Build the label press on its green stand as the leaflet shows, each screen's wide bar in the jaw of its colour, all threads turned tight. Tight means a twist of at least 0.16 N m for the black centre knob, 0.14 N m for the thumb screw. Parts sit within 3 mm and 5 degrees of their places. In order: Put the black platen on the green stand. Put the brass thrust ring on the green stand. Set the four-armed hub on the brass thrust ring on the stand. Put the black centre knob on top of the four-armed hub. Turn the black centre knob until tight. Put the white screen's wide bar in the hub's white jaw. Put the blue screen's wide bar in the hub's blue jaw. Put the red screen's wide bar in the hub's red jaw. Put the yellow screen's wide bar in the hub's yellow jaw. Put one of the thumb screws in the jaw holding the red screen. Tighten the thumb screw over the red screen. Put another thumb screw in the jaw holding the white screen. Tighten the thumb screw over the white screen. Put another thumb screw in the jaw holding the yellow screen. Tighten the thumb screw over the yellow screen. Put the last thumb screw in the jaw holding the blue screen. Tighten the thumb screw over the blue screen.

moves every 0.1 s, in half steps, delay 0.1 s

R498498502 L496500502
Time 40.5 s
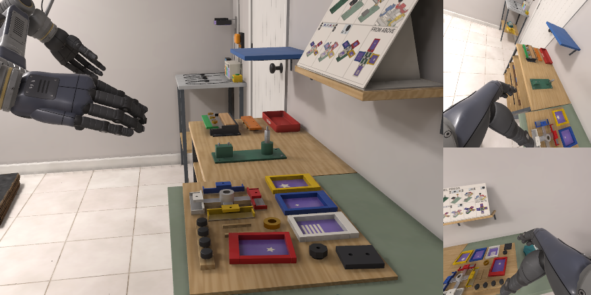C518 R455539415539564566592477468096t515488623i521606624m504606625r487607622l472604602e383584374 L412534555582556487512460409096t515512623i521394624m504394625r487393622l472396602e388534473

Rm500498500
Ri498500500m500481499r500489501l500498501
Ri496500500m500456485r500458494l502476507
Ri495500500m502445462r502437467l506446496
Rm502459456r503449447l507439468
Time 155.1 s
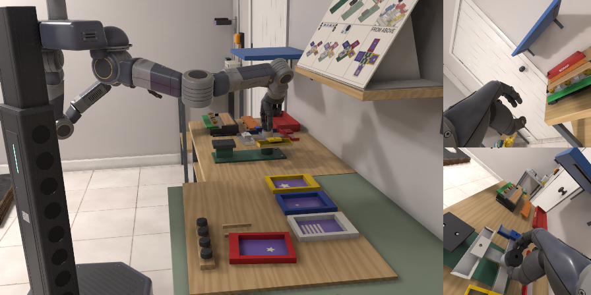C518 R539600628500600501486499599035t515522624i524573625m506571626r490540566l479539559e480554563 L431588738550577540430563465027t515474624i524432625m506432625r490460566l478461560e329612685

Rt500501500i500499500m500498499
R498498498498510500500t500505499i499496500m500494499r500500499l500500499e497492492
R498498500498548500500t501509498i499494499m500491498r500500497l500500497
R496498498498584498500t501512497i499494499m500491498
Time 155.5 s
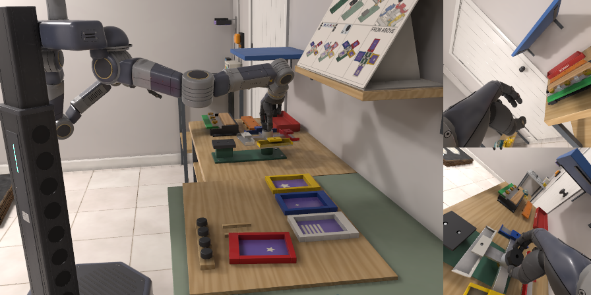C518 R539600628500600500493500600033t515524624i524573625m506571625r490540566l479539559e479553559 L431588738550577540430563465027t515474624i524432625m506432625r490460566l478461560e329612685

R494498499500592498500m500493498r500500497l501500497e462488434
R496496498502586500500t502512497i500494499m500492498r500500497l501501498
R496496500502582500500r500500497l501501498e486458471
R496498500500578498500r500500497l500500498
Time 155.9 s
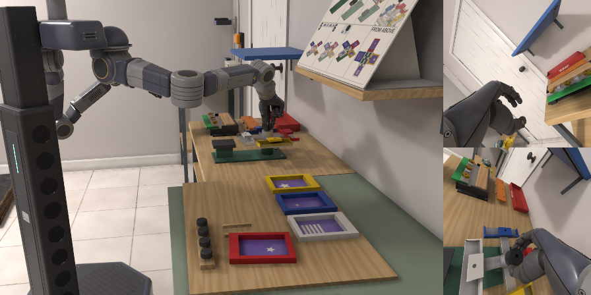C518 R539600628500600500555500584031t514525624i524572625m506570625r490540562l479540555e473548548 L431588738550577540431563465027t515474624i524432625m506432625r490460566l478461560e329612685

R496496500500574498500e504468502
R496496500500574500500r500501497l500500498
R496498500502580500500t502510498i499495499l500501498
R496498502502584500500t502509498i499496499m500493498e529482543
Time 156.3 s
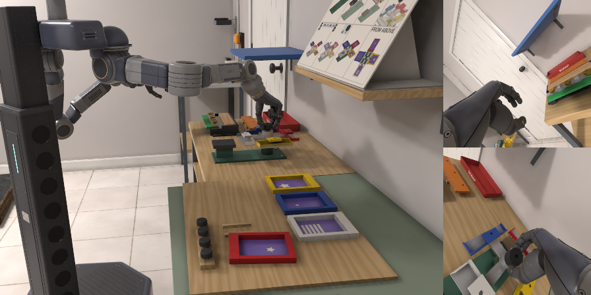C518 R538600628500600499591500541031t515525624i524571625m506570625r490541558l479540553e474543550 L431588738550577540430563465027t515474624i524432625m506432625r490460566l478461560e329611685

R498498502500592500500t502508498m500494498r499501498l500501499
R498498502500604500500t502510498l500501499e544490581
R500496502500610500500t502512497i499496499m500493498
R500496500500612500500m500494498r500501499
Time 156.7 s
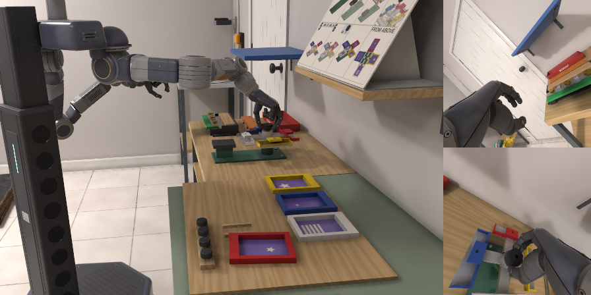C518 R538600628500600500596500471031t515524624i524571625m506569625r490542556l478542551e483541565 L431588738550577540431563465027t515474624i524432625m506432625r490460566l478461560e329611685

R498498500500584500500t501506499i500498500m500497499r500501500e526510583
R498498500498542500500t501501500i500501500m500501500r500500501
R500496500498504500500t501499500i500502500m500502500r500499500
R500498498500482500500t501498500i500504500m500503500
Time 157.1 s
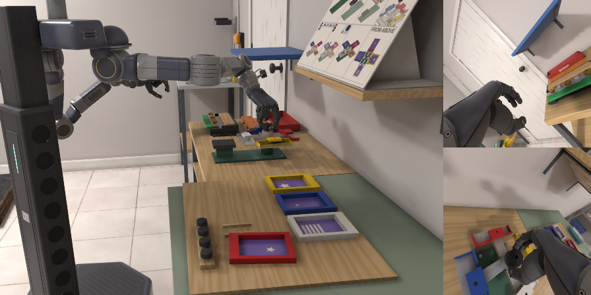C518 R538600628500600499571499430033t513522624i524571625m506569625r490542557l478542551e486542576 L431588738550577540430563465027t515474624i524432625m506432625r490460566l478461560e329611685

R498498498500452500500t501497500i500505500m500504500
R498500498500418502500t501496500i500505500m500507500r500499502l500499501e477492428
R496498498500400502500t501496500i500503500r500499506l500499503
R496498498502396500500l501497504e459496412
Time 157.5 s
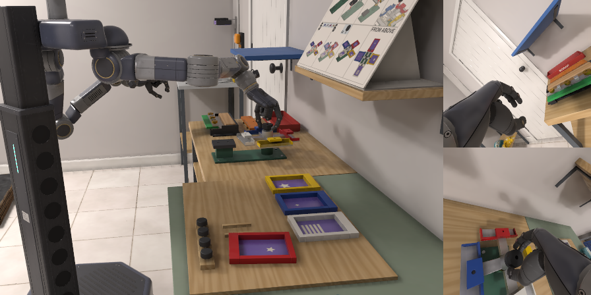C518 R539600628500600499595500468043t514518624i524576625m506575625r490541557l478541552e481541562 L431588738550577540430563465027t515474624i524432625m506432625r490460566l478461560e329612685

R496498500502400500500l501499505
R496498500502410500500r500500502e467494444
R498498500502416500500i500500501r500500502l500500503
R500496498502422500500r500500502
